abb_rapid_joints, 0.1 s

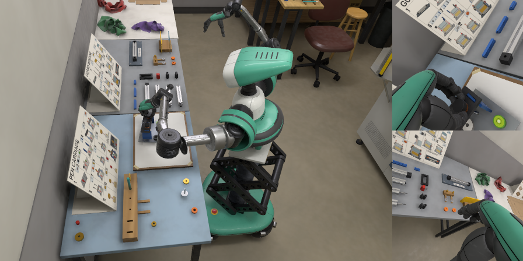R joints 126 93 -71 105 -87 98 -168, 403 -459 329, 0 1 -100, 100 0 0, 96, tips 15 -12 123, 21 106 124, 4 106 125, -13 107 122, -28 104 102. L joints 113 49 -102 116 61 -70 73, 538 118 95, 0 0 -100, -100 1 0, 17, tips 14 -31 124, 23 -63 125, 6 -62 125, -10 -43 56, -22 -41 51. Torso joints 199. Base. Camera -90 1158 1286, 22 -64 -73, -92 -38 6
T_ROB_R: MoveAbsJ [125.9,93.2,-70.6,105.0,-86.9,97.6,-167.7], vmax, fine, tool0;
T_ROB_R: g_MoveTo 96.0;
T_ROB_R: Set_thumb [15.0,-12.0,123.1];
T_ROB_R: Set_index [21.1,105.7,124.2];
T_ROB_R: Set_middle [3.9,106.3,125.3];
T_ROB_R: Set_ring [-12.5,106.7,121.6];
T_ROB_R: Set_little [-28.1,104.4,102.2];
T_ROB_L: MoveAbsJ [112.7,48.7,-102.0,115.6,60.6,-70.1,73.3], vmax, fine, tool0;
T_ROB_L: g_MoveTo 16.7;
T_ROB_L: Set_thumb [14.2,-30.9,124.0];
T_ROB_L: Set_index [23.3,-62.6,124.7];
T_ROB_L: Set_middle [6.2,-62.4,124.6];
T_ROB_L: Set_ring [-9.8,-42.5,56.4];
T_ROB_L: Set_little [-21.9,-41.5,51.2];
Set_torso [198.6];
Set_base [0.0,0.0,0.0];

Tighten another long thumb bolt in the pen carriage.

T_ROB_R: MoveAbsJ [125.8,93.1,-70.6,104.9,-87.0,97.6,-167.7], vmax, fine, tool0;
T_ROB_L: MoveAbsJ [111.5,52.1,-101.6,115.0,64.7,-61.7,57.4], vmax, fine, tool0;
T_ROB_L: g_MoveTo 1.3;
T_ROB_L: Set_thumb [16.1,-58.9,113.0];
T_ROB_L: Set_index [21.3,-49.6,120.7];
T_ROB_L: Set_middle [5.2,-49.4,119.6];
T_ROB_L: Set_ring [-9.9,-42.8,56.4];
T_ROB_L: Set_little [-21.2,-40.6,51.9];
